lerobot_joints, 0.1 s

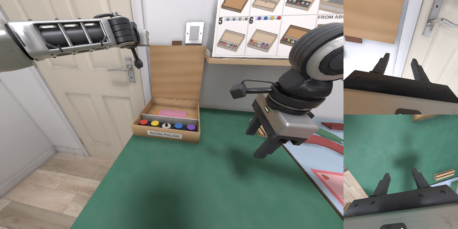R joints 106 57 -79 128 102 -102 -9, 349 -200 147, 17 -2 -99, 98 -14 17, 59. L joints 117 30 -103 77 35 -52 -103, 709 178 361, 99 8 -10, -8 100 1, 59. Torso joints 274. Base. Head 3 33. Camera 129 5 367, 84 4 -55, 5 -100 0
{"right_j1.pos": 106.0, "right_j2.pos": 56.5, "right_j3.pos": -79.5, "right_j4.pos": 127.7, "right_j5.pos": 102.3, "right_j6.pos": -101.5, "right_j7.pos": -9.4, "right_grip.pos": 54, "left_j1.pos": 117.0, "left_j2.pos": 29.7, "left_j3.pos": -103.0, "left_j4.pos": 77.1, "left_j5.pos": 34.8, "left_j6.pos": -51.9, "left_j7.pos": -102.9, "left_grip.pos": 54, "t1.pos": 273.6, "forward.pos": 0.0, "left.pos": 0.0, "turn_left.pos": 0.0, "pan.pos": 2.9, "tilt.pos": 33.1}

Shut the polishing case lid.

{"right_j1.pos": 106.0, "right_j2.pos": 56.6, "right_j3.pos": -79.5, "right_j4.pos": 127.7, "right_j5.pos": 102.3, "right_j6.pos": -101.5, "right_j7.pos": -9.5, "right_grip.pos": 54, "left_j1.pos": 117.0, "left_j2.pos": 29.5, "left_j3.pos": -103.0, "left_j4.pos": 77.0, "left_j5.pos": 34.8, "left_j6.pos": -52.1, "left_j7.pos": -102.8, "left_grip.pos": 54, "t1.pos": 273.6, "forward.pos": 0.0, "left.pos": 0.0, "turn_left.pos": -3.7, "pan.pos": 3.0, "tilt.pos": 33.1}
